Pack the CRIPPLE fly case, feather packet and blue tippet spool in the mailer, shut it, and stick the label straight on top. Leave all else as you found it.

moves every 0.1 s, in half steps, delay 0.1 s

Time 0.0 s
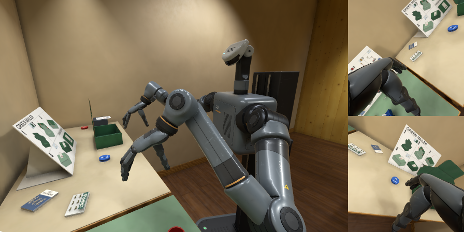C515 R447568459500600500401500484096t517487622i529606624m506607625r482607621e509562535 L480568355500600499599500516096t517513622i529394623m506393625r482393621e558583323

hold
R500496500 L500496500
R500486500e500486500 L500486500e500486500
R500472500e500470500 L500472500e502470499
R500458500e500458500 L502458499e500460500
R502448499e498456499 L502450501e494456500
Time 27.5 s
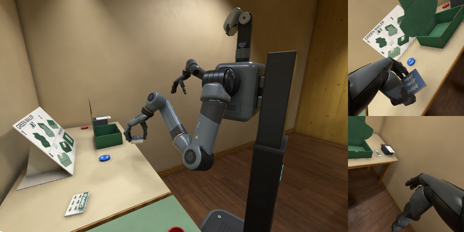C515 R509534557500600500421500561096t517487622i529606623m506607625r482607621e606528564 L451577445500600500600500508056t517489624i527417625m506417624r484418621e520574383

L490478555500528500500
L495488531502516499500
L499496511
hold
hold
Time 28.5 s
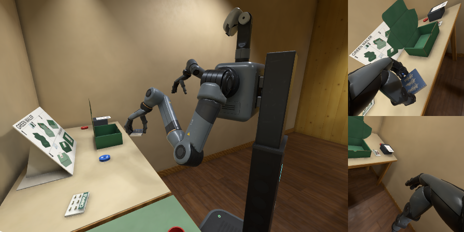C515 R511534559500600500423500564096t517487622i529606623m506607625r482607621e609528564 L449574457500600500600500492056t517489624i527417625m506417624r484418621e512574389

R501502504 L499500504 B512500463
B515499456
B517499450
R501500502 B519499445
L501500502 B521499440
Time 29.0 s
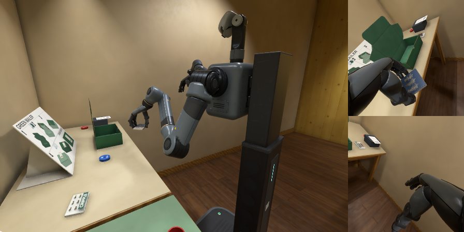C515 R527534577500600500434500576096t517487622i529606623m506607625r482607621e624528565 L448574487501600500597499475056t517489624i527417625m506417624r484418621e499574409

B523499433
B524498428
R502500501 L501500502 B526498424
B527498421
L502500501501502502500 B528498419
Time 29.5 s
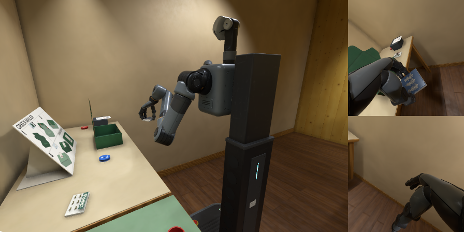C515 R557534598500600500457500590096t517487622i529606623m506607625r482607621e647528561 L457574532501600500587499450056t517489624i527417625m506417624r484418621e485574444

B528498416
R502500499 B529497416
B529497416
B529497418
B528498420
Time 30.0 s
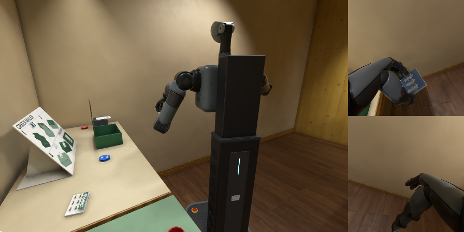C515 R599534612500600500487500599096t517487622i529606623m506607625r482607621e672528548 L483574581500600500566500425056t517489624i527417625m506417624r484418621e482574487

B527498421
B526498423
L499498498 B526498425
Lt502491499 B524498431
B522498437
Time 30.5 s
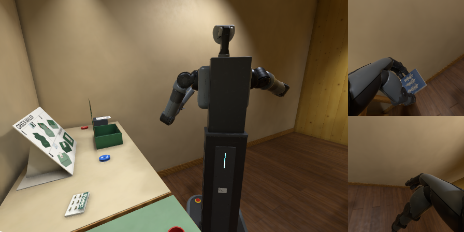C515 R641534613500600500518500598096t517487622i529606623m506607625r482607621e690528530 L521574618500600500540500409056t517489624i527417625m506417624r484418621e491574526

B520498443
B518498449
R498498499 B515499456
L498500499 B513499463
L498500499500498500500 B511499469
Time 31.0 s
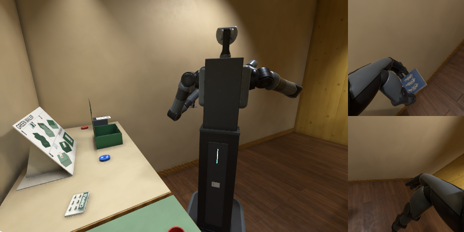C515 R662534608500600500534500594096t517487622i529606623m506607625r482607621e699528517 L545574632500600500525500403056t518489624i527417625m506417624r484418621e502574549

R498500501 B508499475
B505499484
R498498499 L497498497 B502499492
R496498499 L495498497t500491499r500501500 B501499499
B501499504
